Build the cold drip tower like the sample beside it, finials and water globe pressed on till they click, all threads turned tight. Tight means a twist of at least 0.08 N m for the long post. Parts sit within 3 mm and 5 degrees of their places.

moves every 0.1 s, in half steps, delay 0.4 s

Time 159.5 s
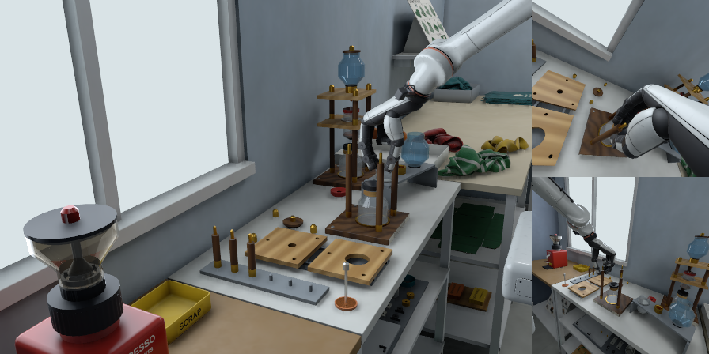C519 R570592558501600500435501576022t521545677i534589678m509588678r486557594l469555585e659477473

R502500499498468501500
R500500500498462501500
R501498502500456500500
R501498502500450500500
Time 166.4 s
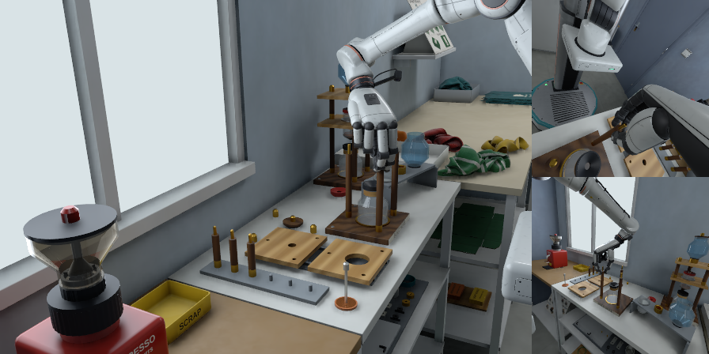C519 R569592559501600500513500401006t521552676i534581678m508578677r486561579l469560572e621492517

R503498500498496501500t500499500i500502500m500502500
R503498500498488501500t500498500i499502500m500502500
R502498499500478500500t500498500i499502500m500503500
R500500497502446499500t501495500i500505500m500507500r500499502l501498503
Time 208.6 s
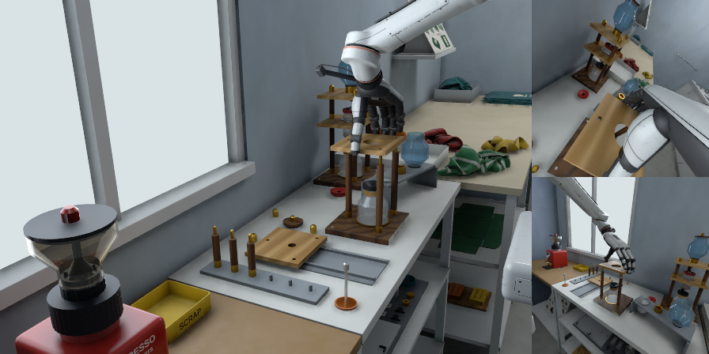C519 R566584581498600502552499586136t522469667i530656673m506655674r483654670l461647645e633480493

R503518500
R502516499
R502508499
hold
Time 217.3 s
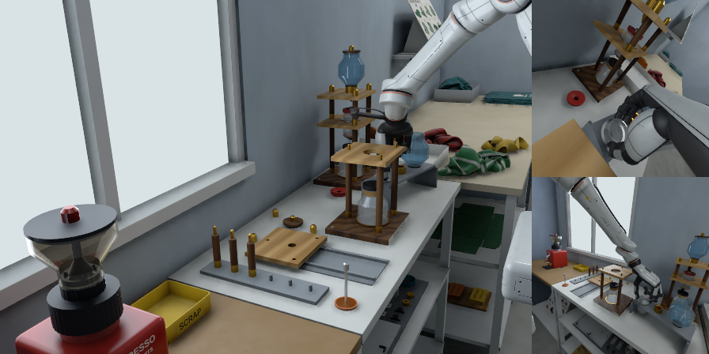C519 R587617622500600500520500598050t522529677i533600678m509600678r486557594l469555585e629490518

R502446499t501516497i499491498m500492498r500500496l501501496
R502430499t501515497r500501496
R503428497r500501496l501501497
R502426499r500501496l500501497
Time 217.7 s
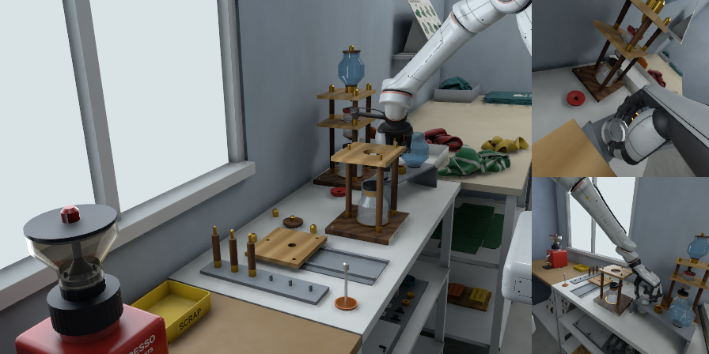C519 R587617622500600500520500598048t522531677i534600678m509600678r486557590l470556581e629490518

R500428497
R494418489r500501496l500501497
R487408480
R481400474r500501497l500501497
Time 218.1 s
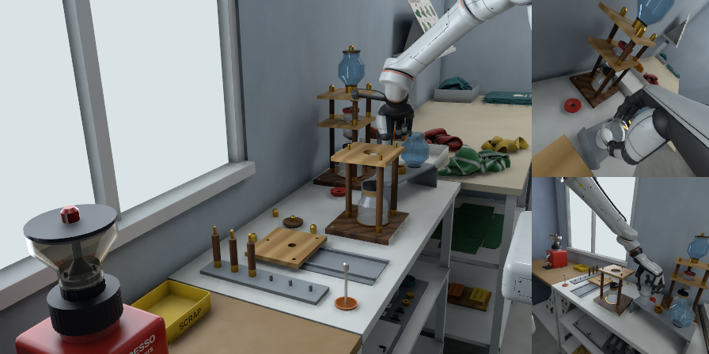C519 R588602622500600500520500598047t521531677i534600678m509600678r486558585l470557577e633486513

R479398471r499502498l500501498
R478396466
R476400458499502498500
R472416440
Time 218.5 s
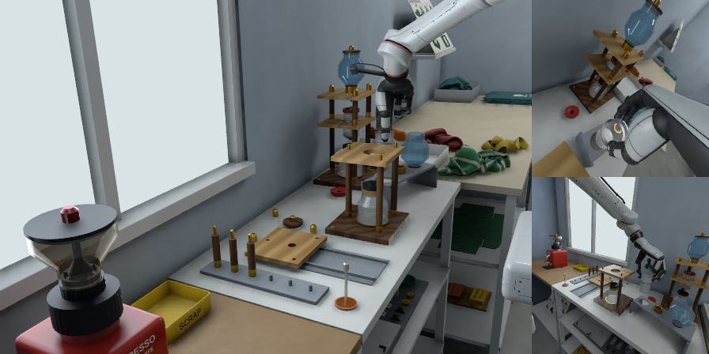C519 R585584619500600501520500598047t521531677i534600678m509600678r486558581l469558574e636482506

R469438423
R467466408498502501500
R468488400
R469504394497502500500
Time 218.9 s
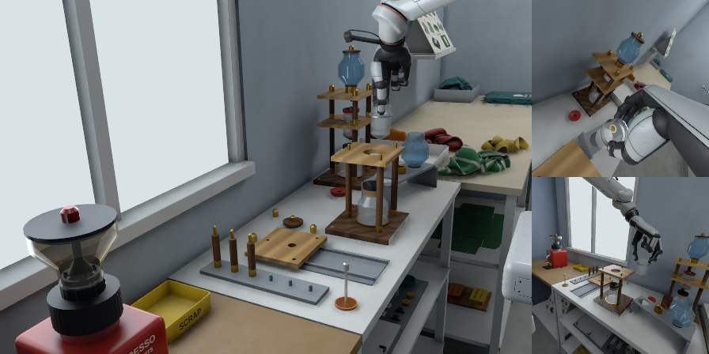C519 R580563611500600501521499598047t521531677i534600678m509600678r486560580l469559572e640479497

R471512400
R483528437497504500500
R491538473
R498530494
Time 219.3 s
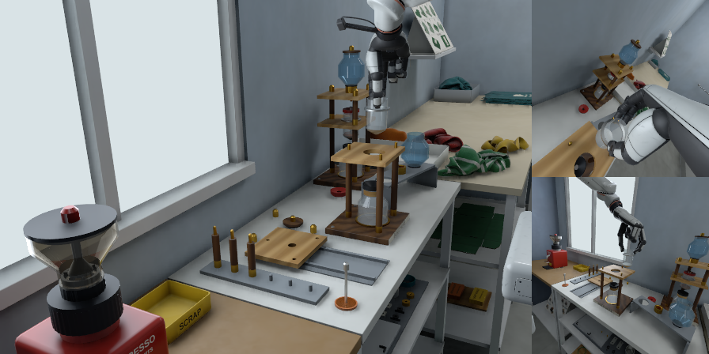C519 R573556590499600501522499597047t521531677i534600678m509600678r486560580l469559572e645477487

Rt502516497r500502499
hold
R502498499
hold
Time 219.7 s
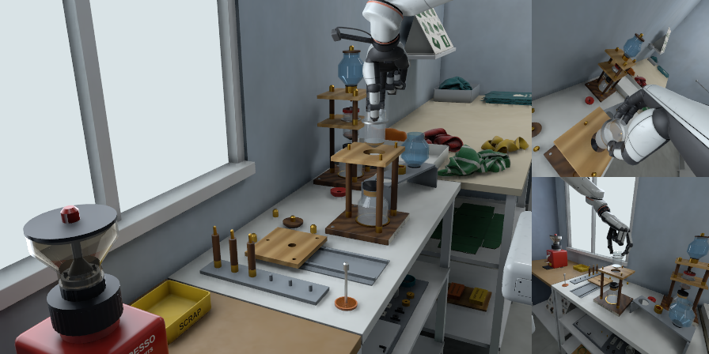C519 R570563579500600501524499597047t521531677i534600678m509600678r486560580l469559572e647477483

R502502496
R503504495
R502502496
R502502499
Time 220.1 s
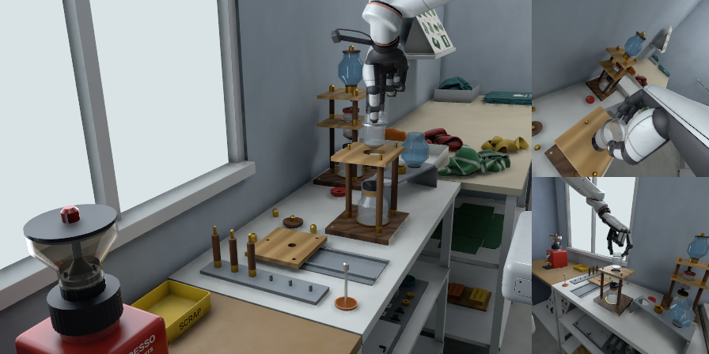C519 R570563579500600500524500597047t522531677i534600678m509600678r486561579l469559572e647477484

R502506499
R502512499
R502520499
R502530499
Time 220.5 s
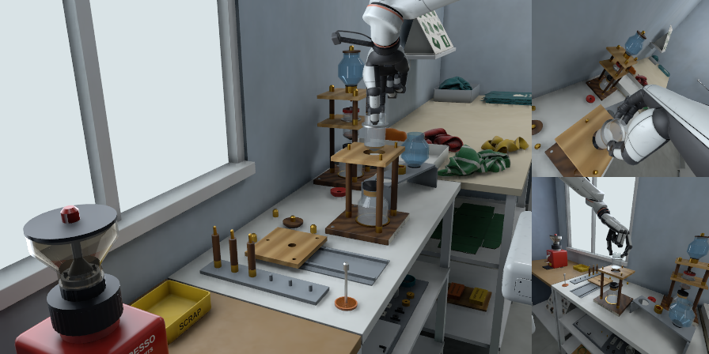C519 R570564578500600500524500597047t522531677i534600678m509600678r486561579l469559572e647477483

R501536502
R501538502
R502540499
R502540499
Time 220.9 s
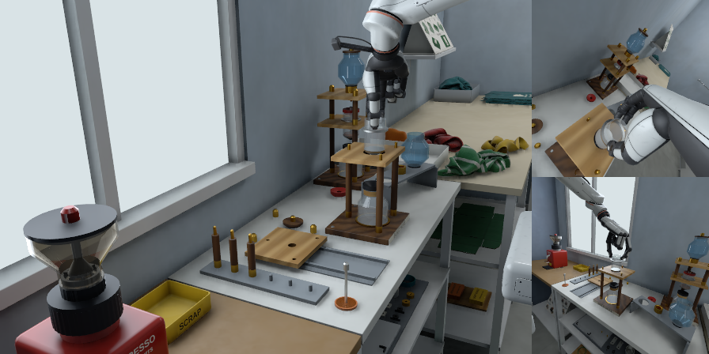C519 R570568578500600500524500597047t522531677i534600678m509600678r486561579l469559572e647477484

R502536499
R502530499
R502516499
hold
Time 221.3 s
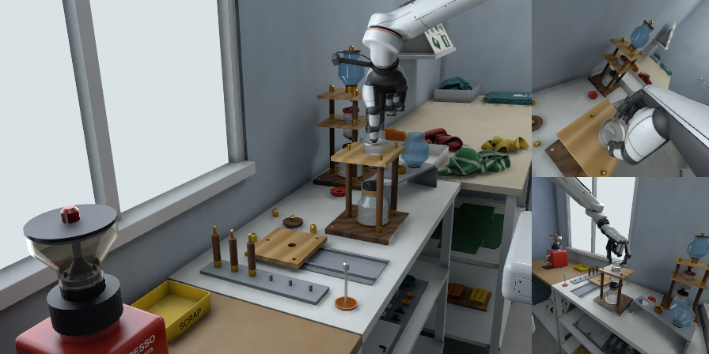C519 R570577578500600500524500597047t522531677i534600678m509600678r486561579l469559572e644477486

hold
R503502500t501512498i499494499m500494498
Rt500504500i500498500m500498500
R502502499t500499500i500501500m500501500
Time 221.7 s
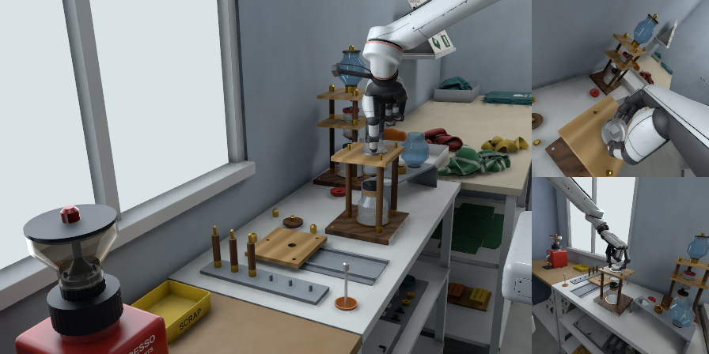C519 R570582578500600500524500597047t522531677i534600678m509600678r486561579l469559572e643477487

R502496499t500499500i500501500
R502478499t500499500i500502500m500502500
R501456494t500498500i500502500m500503500
R490442475500496500500t500495500i500506500m500507500r500499502l500499502
R477446449500490500500t500492500i500510500m500510500
R467464424500484500500r500497508l501497507
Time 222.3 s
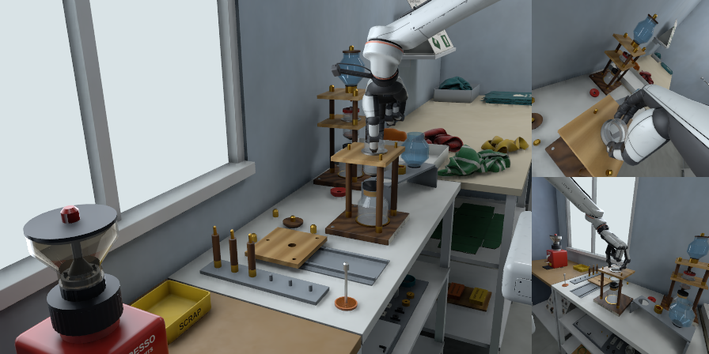C519 R570582578500600500524500597051t522528677i534601678m509601678r486561579l469559572e643477487

R464488408499480498500r500498505l501499504
R466508404499480498500t500499500r500498509l501498508
R469522404497480500500r500499507
R469530401497480500500r500499506l501499506
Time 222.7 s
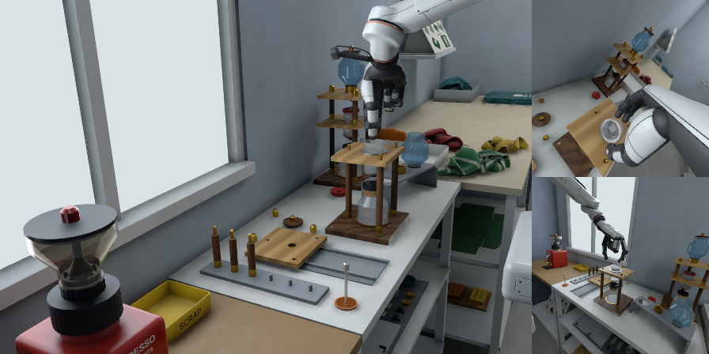C519 R566571570499600501519500598066t522523677i534609678m509610678r486560581l468558574e647477483

R471532403498480501500
R471534403497480503500r500500501
R472534402496478501500r500500501
R472534402496478501500
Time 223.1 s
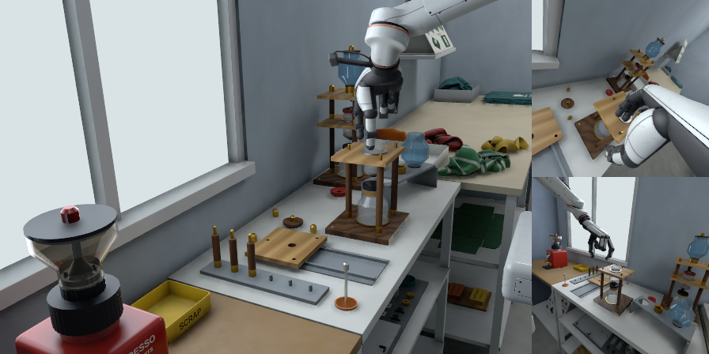C519 R560572552501600501506499600070t522520677i534612678m509612678r486558591l469556582e653476479

R472534405496480501500
R471536403496480501500
R470538406497480500500
R471544410497480500500
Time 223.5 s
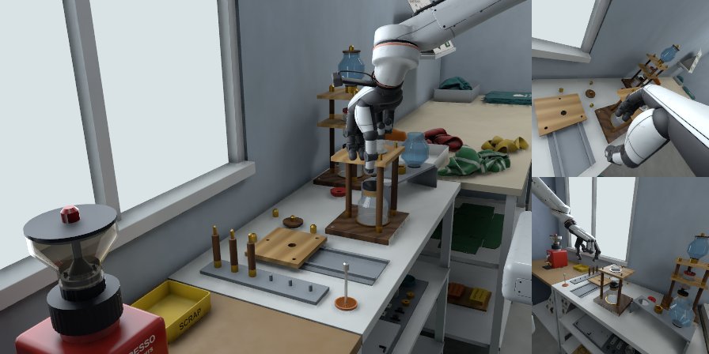C519 R553580527500600502489498599070t522520677i534612678m509612678r486557594l470555585e655476478

R468550410496478501500
R469552414496478501500
R470556419496480501500
R472560420496482501500
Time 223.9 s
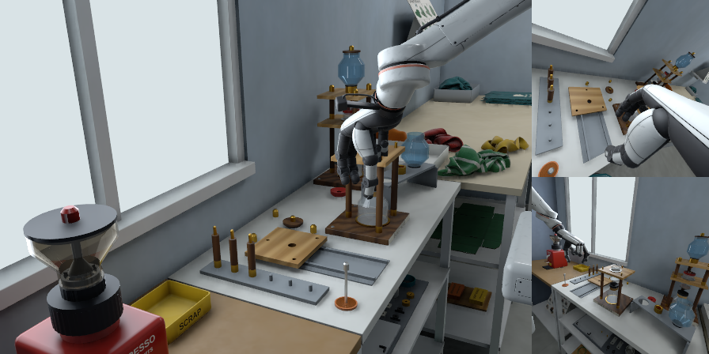C519 R546588507500600502474498597070t522520677i534612678m509612678r486557594l470555585e652476478

R474564426497482500500
R485556459498488501500
R496548485
R503528500
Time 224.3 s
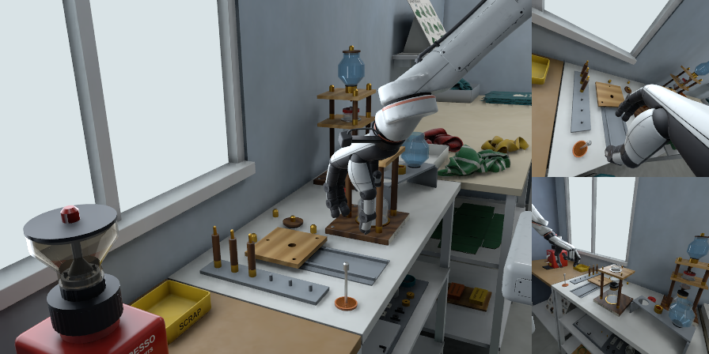C519 R539600488500600501460499592070t522520677i534612678m509612678r486557594l470555585e642477476

hold
R501500502
hold
hold
